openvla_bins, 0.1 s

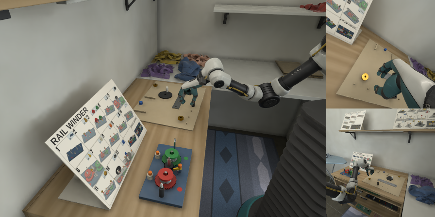R 124 -33 1041, -1 84 54, -89 -25 38, 28, tips 15 25 124, 24 68 126, 7 68 125, -10 40 66, -21 39 60. Base. Camera 642, 0 -84 -54

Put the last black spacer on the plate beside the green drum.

136 119 143 129 139 135 74 128 128 128 128 128 128 128 128 128 128 128 128 128 128 128 128 128 128
